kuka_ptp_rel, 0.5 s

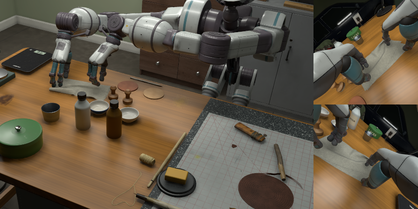R joints 20 75 32 105 82 -71 -4, 630 -618 936, 3 1 -100, 98 19 3, 65, tips 21 36 153, 29 114 156, 6 130 154. L joints 134 -18 -91 82 61 -89 93, 612 -445 963, 4 0 -100, -99 13 -4, 24, tips 21 -36 153, 30 -80 155, 6 -80 155. Torso joints 316. Camera 1947 360 1840, -78 -31 -54, -40 91 6

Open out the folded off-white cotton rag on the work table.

R: GRIP(68.5)
R: SET_index({index_x 0.0, index_y 5.8, index_z 0.0})
L: GRIP(23.8)
